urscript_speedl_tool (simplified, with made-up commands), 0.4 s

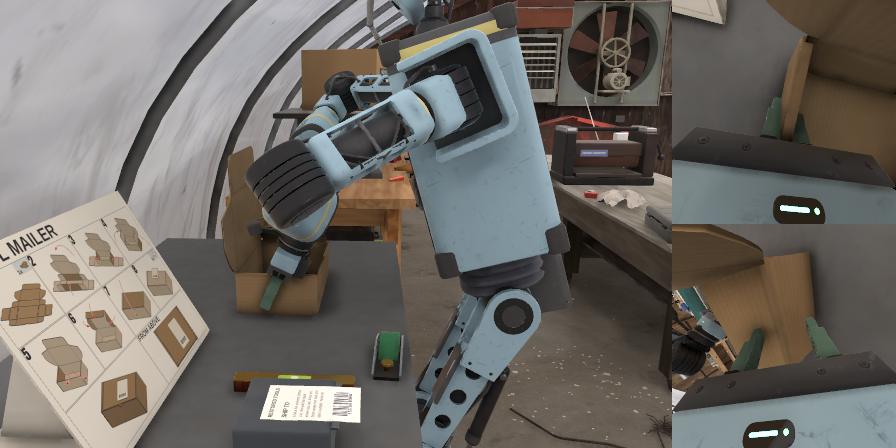R -97 355 1331, -8 73 -68, 4 69 73, 59. L -137 419 1075, -42 91 3, 8 0 100, 9. Base. Camera 446, 0 24 97, 100 0 0

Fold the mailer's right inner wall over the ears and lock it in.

right: speedl(in_tool([0.004, -0.022, 0.015, -0.26, 0.11, -0.01]), a=5)
right: rq_move(117)
left: speedl(in_tool([0.000, 0.000, 0.000, 0.00, 0.00, 0.00]), a=5)
left: rq_move(244)
set_base([0.000, 0.000, 0.000])
